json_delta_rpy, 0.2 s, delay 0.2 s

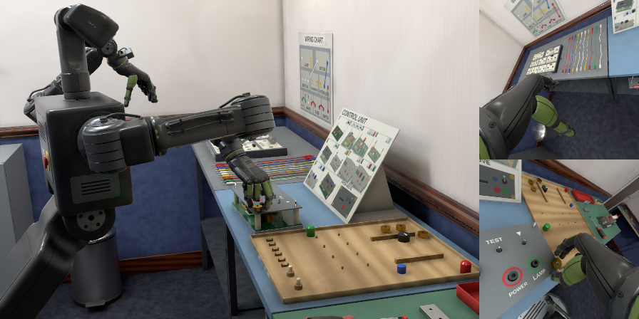R 452 -61 84, 1 -1 -100, 39 -92 1, 34, tips 15 22 124, 24 71 125, 6 72 125, -10 41 63, -22 40 56. L 300 501 321, -1 0 -100, -94 -35 1, 96, tips 15 12 123, 21 -106 124, 4 -106 125, -13 -107 122, -28 -104 102. Base. Camera -176 -1339 579, 40 88 -25, 90 -42 -5

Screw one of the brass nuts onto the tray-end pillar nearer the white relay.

{"right": {"position": {"x": 0.3, "y": -0.8, "z": 0.5}, "rotation": {"roll": 0.0, "pitch": 0.0, "yaw": 18.3}, "ring": {"ring_x": 0.0, "ring_y": 0.1, "ring_z": 2.0}}}
